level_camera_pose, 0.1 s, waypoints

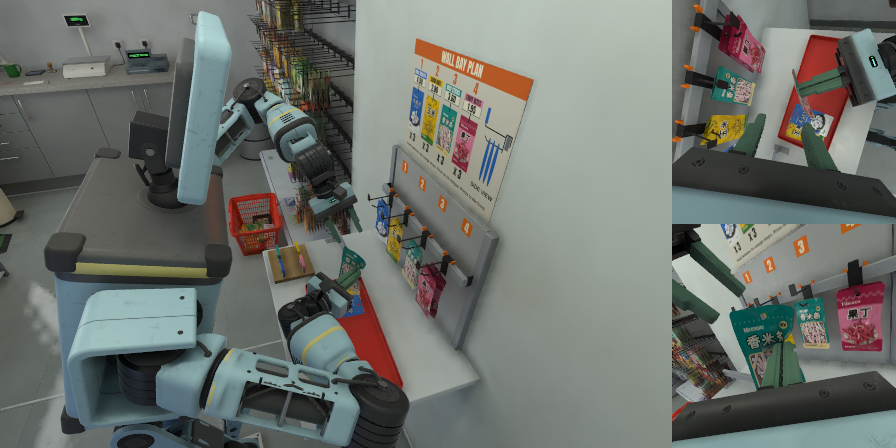R 48 660 674, 68 -1 73, 73 10 -68, 2. L 30 574 739, 41 89 -19, -89 35 -29, 50. Base. Camera 1674, 0 59 80, 100 0 0
R512665418568499573573510432002 L508644435541589481411535471050 B500500500

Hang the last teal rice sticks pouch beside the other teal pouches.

R512665418568500573573510432002 L508644432517597481413506451050
